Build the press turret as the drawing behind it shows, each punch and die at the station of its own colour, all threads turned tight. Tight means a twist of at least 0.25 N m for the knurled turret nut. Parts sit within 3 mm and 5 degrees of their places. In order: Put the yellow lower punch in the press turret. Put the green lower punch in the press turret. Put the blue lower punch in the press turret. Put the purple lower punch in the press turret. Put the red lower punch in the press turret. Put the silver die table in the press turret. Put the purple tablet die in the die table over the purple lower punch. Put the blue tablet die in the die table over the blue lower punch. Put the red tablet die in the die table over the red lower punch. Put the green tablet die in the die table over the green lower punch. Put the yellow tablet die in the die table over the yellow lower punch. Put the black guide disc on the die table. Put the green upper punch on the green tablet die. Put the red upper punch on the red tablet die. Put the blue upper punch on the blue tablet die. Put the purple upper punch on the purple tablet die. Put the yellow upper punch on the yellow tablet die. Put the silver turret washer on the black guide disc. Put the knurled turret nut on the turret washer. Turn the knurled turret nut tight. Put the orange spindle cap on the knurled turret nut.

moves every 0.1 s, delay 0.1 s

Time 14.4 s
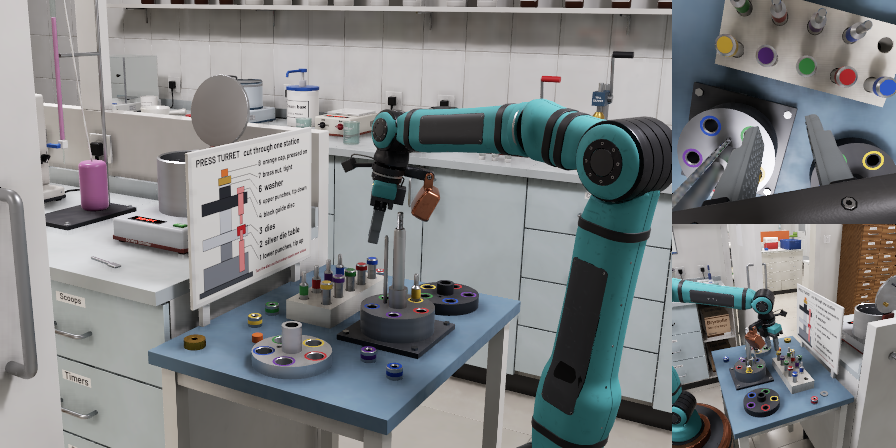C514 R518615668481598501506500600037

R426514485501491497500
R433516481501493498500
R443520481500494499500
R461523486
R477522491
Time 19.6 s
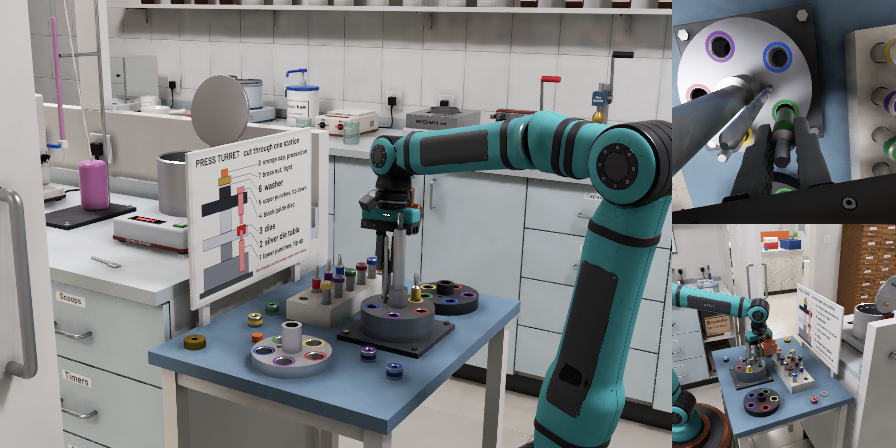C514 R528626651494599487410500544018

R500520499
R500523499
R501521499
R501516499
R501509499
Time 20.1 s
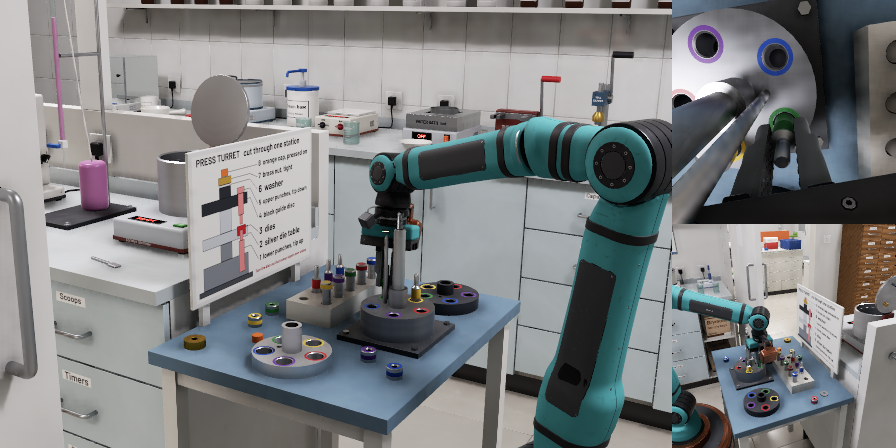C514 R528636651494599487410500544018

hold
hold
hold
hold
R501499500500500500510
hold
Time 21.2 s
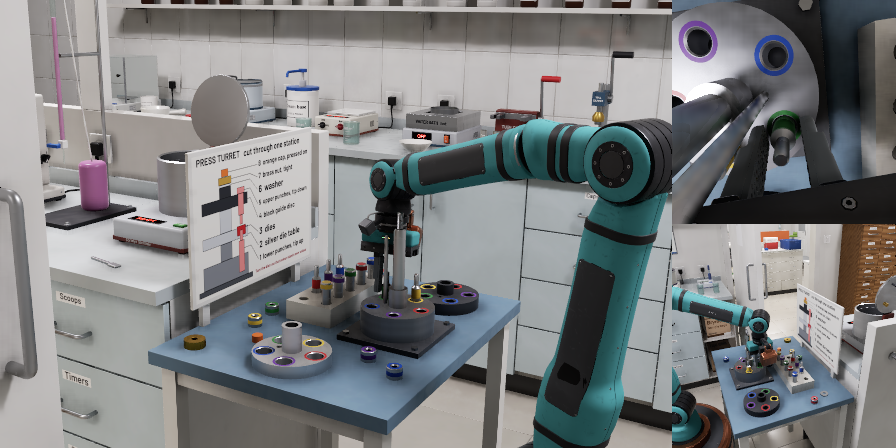C514 R528637651494599487410500544028

R499458503499498501500
R494451512498495502500
R486451525495491502500
R478460539493487502500
R472474551492485502500
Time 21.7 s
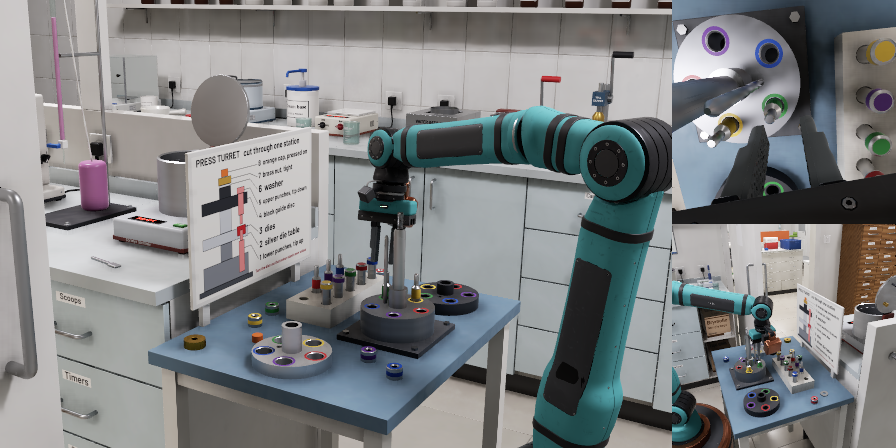C514 R525620656493599484408500539028

R469486558491484503509
R467494561491484503500
R466501562491484502500
R467508561491485502500
R471517553492486501500
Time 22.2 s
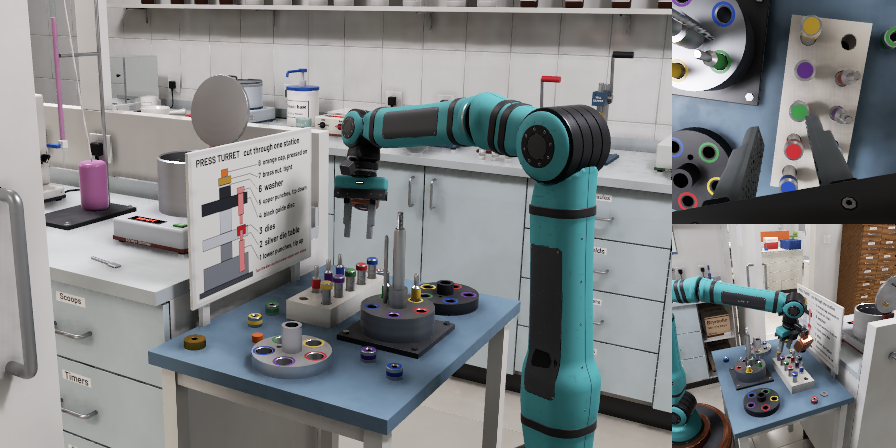C514 R512615679495596471402500517037

R477527542493488501500
R484530527495491501500
R492528515
R497520506
hold
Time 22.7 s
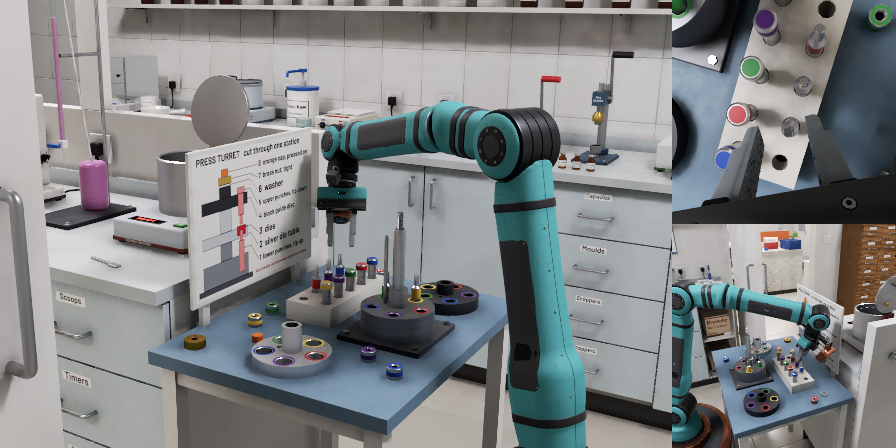C514 R505626694498593463400500504037

R500504500500500500500
hold
hold
hold
R499508499
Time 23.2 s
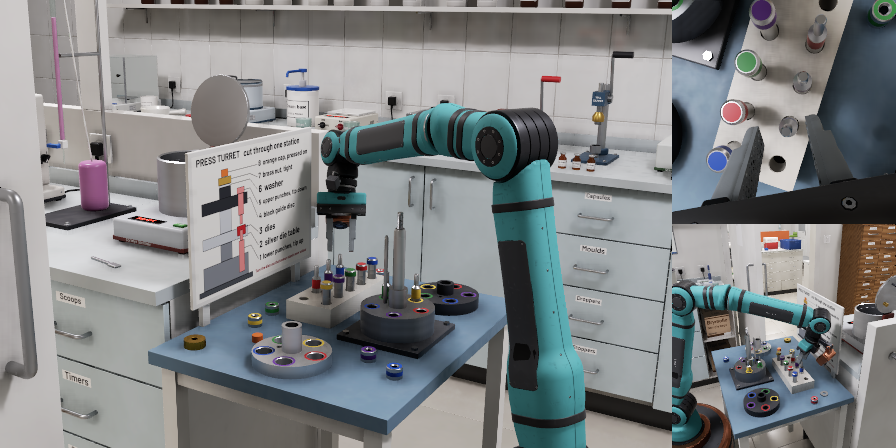C514 R504628694498593462400500503037

R499518499
R499528499
R500530499
R500526499
R500520499
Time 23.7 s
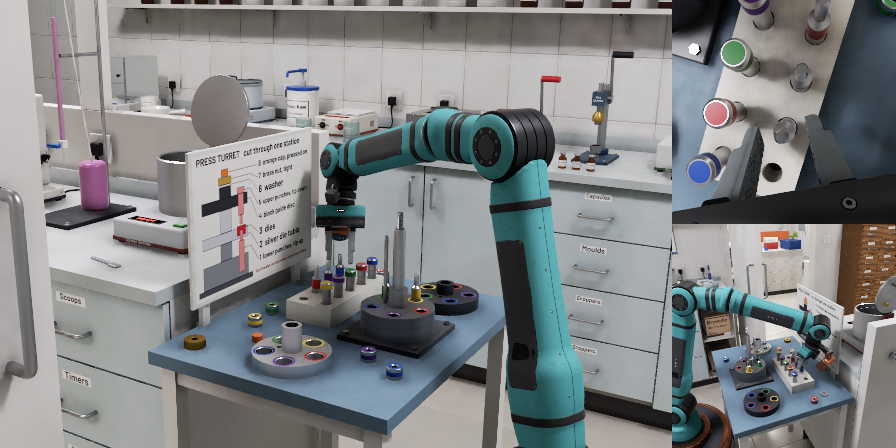C514 R504637694498593462400500503037

hold
R500505499
hold
R501499499501500500463
hold
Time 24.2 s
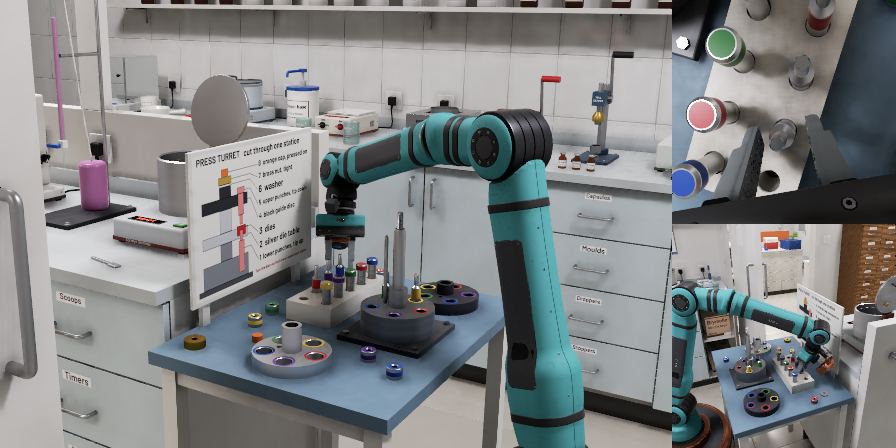C514 R504641694498593463400500503025

hold
R500499499
R500497499
R500491499
R500483499
R500473499
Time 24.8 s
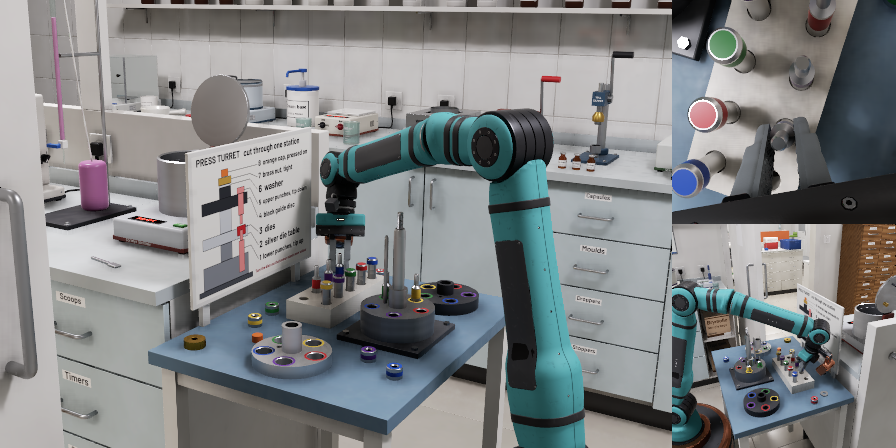C514 R504640694498593463400500503018

R500467499
R500470499
R500478499
R500487499
R501493499
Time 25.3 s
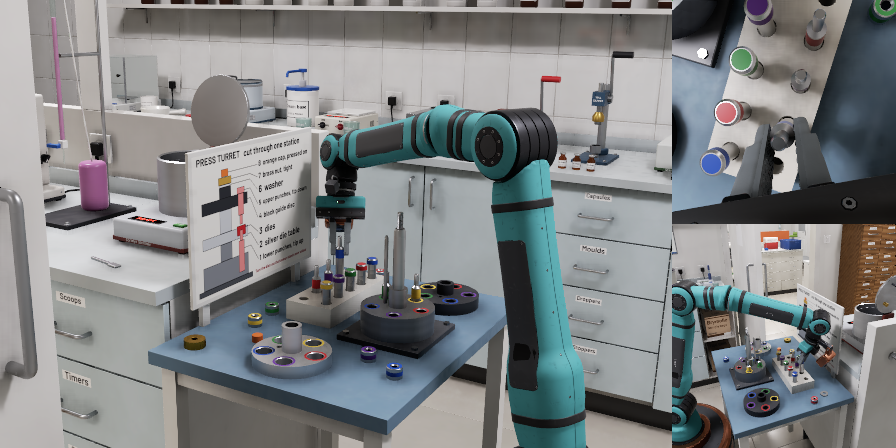C514 R504629694498593463400500503018

hold
hold
hold
R501487496500499499500
R502476491500495499500
R506466478500485500500
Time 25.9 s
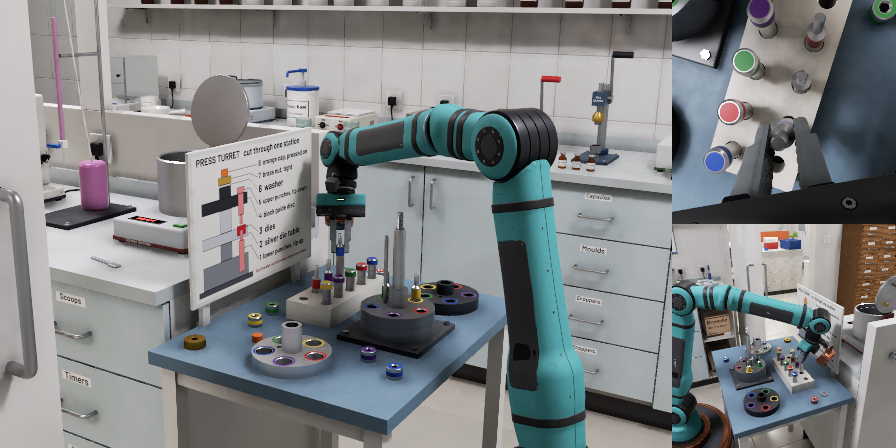C514 R504628694499593463400500503018

R510463463500474500500
R514467450499465500500
R517473442499459499500
R518481438499457500500
R519486436499456500500
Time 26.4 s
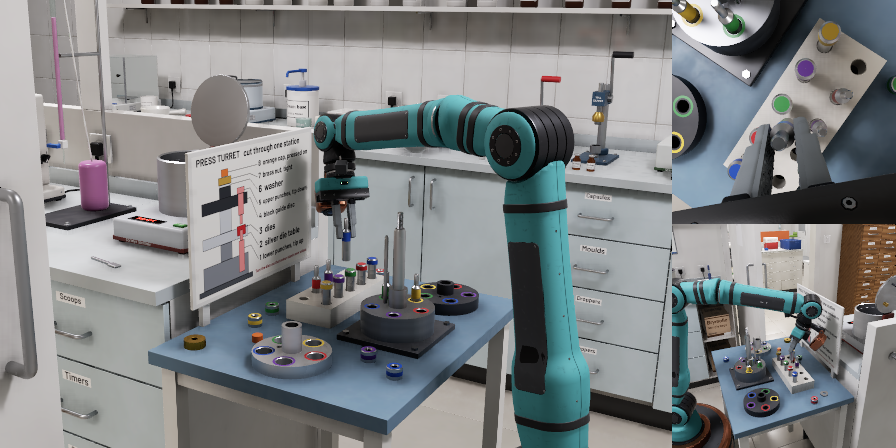C514 R509615677514593466407500463018

R519491436500457500500
R519494436500457500500
R519500436500457500500
R519506438499458500500
R517517446499464499500
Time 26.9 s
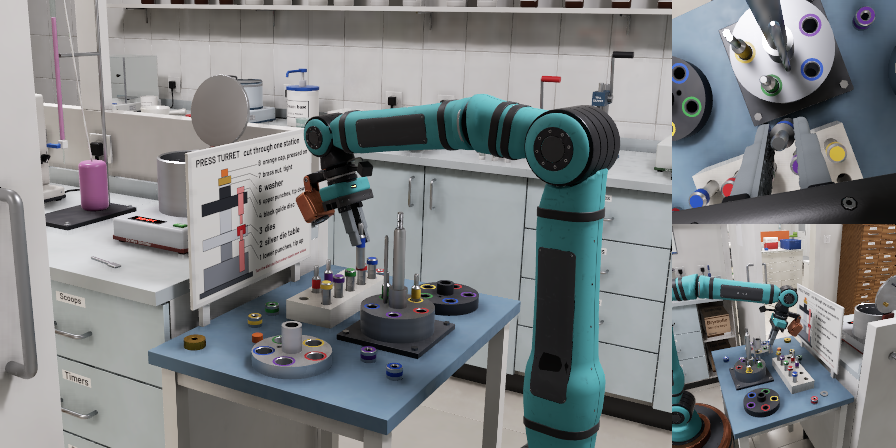C514 R515613654530593478441501419018

R513526458500472500500
R508529474500483500500
R504526486
R502521494
R501518498500499500500
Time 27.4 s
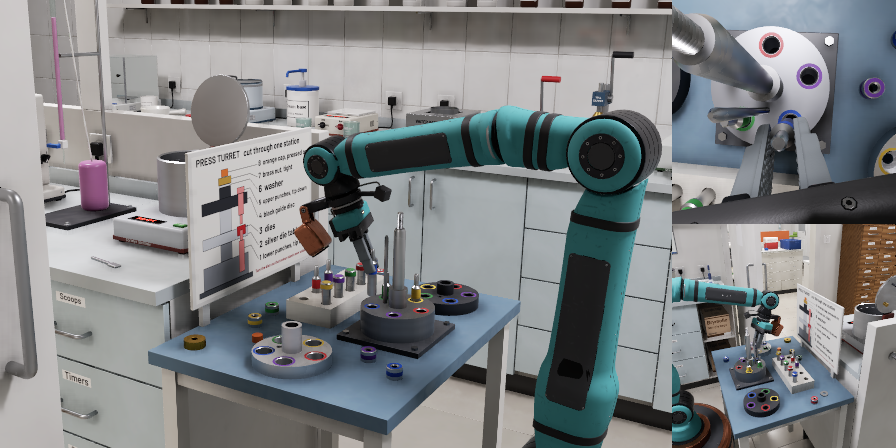C514 R520622638537593491474501403018

R501517499
R501517500
R501520500
R501523499
R501521499
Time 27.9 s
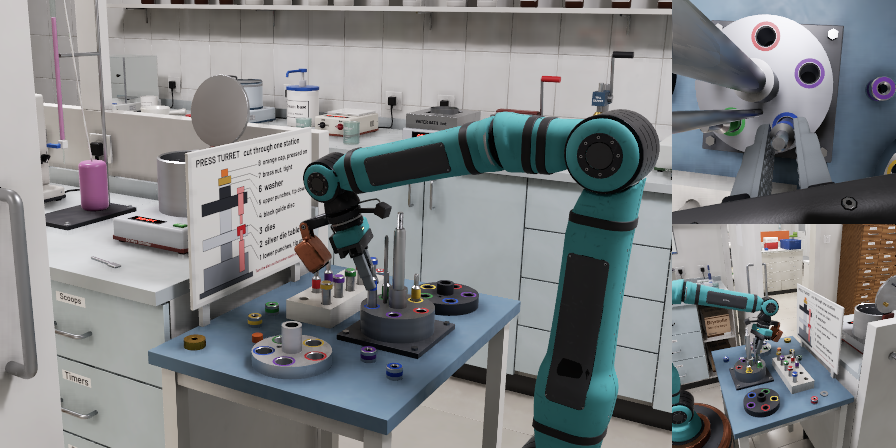C514 R520631638537593491475500403018

R501516499
R500509499
R500504499
hold
hold
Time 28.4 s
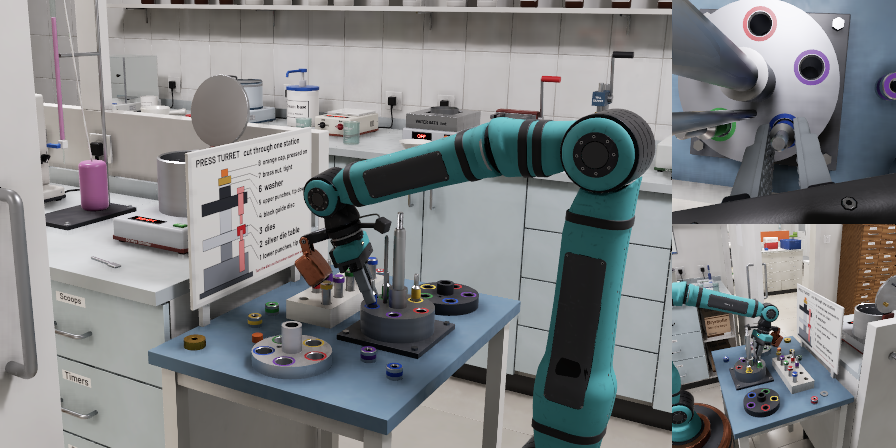C514 R520637638537593491475501403018

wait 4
R501499499500500500510
hold
hold
hold
R500498500
R500491500499500501500
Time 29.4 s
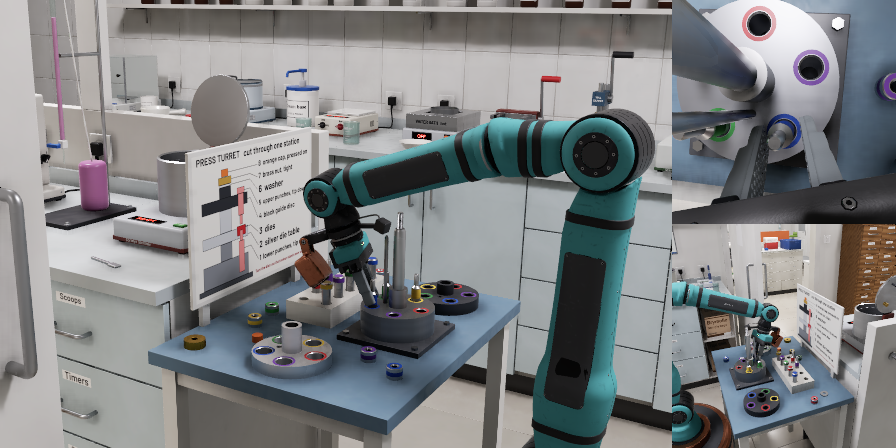C514 R520637638537592491475501403028

R500481500
R499468503499499501500
R497457507500496501500
R491454520500490502500
R484456534500484503500
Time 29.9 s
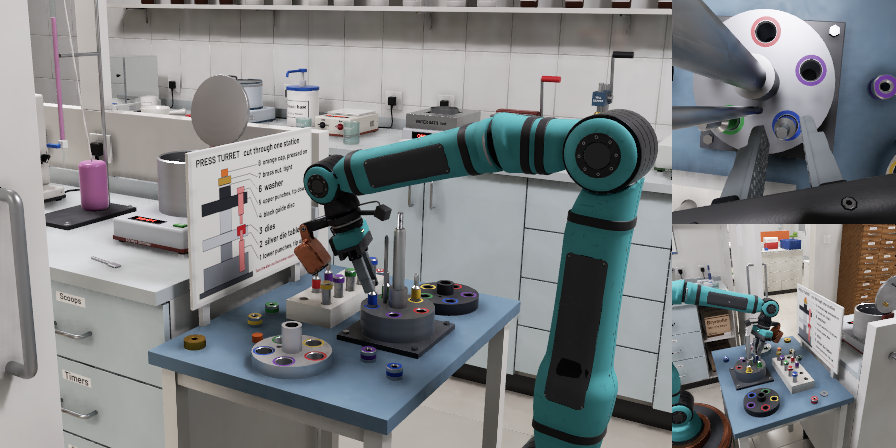C514 R519627639536593491478500403028

R478467548500480504500
R474478556500478504509
R472489561500477504500
R471496562500477504500
R471504562500477504500
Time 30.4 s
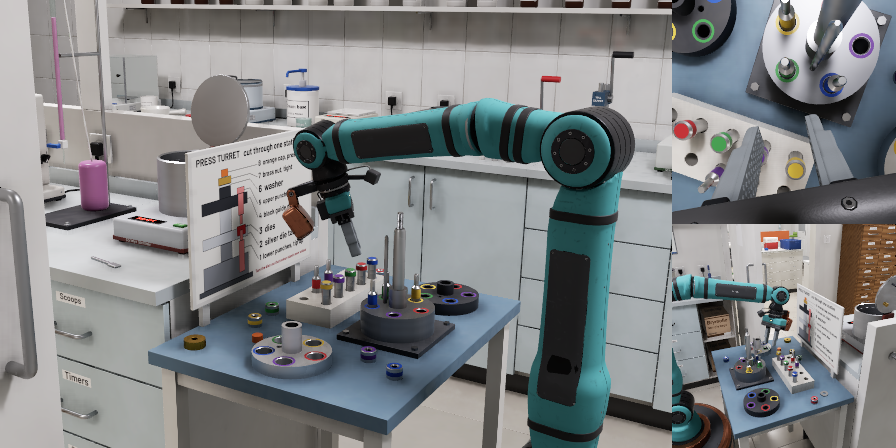C514 R510616659532595500506499400037

R472511561500477505500
R475520552500480504500
R480526542500483504500
R487528527500489502500
R493524515500493502500
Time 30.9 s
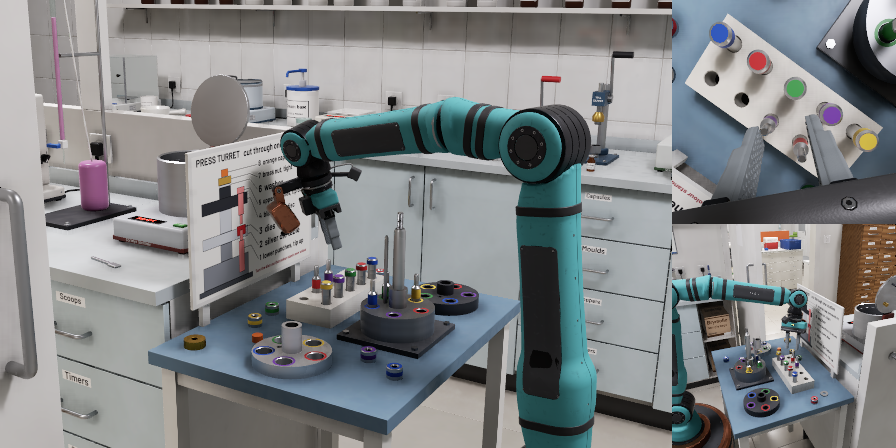C514 R500621680526596507531499405037

R498516506
hold
hold
hold
hold
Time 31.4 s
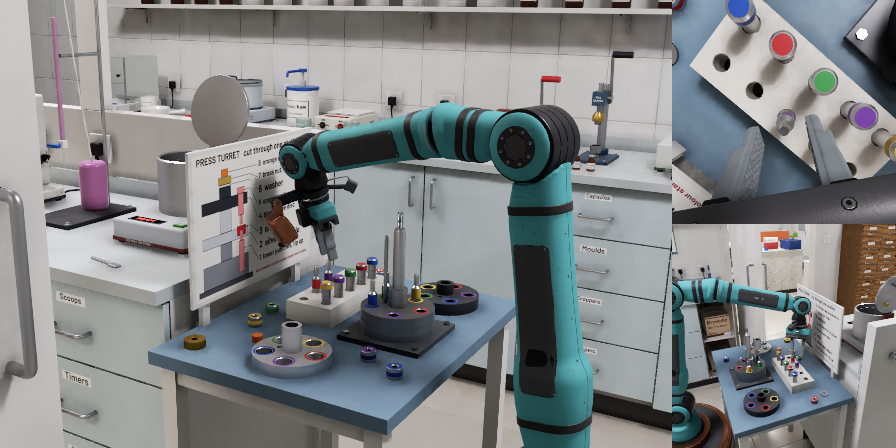C514 R498628684524597509537499407037

R500510500501500500500
R500520500
R500529500501500499500
R501530500
R501526499
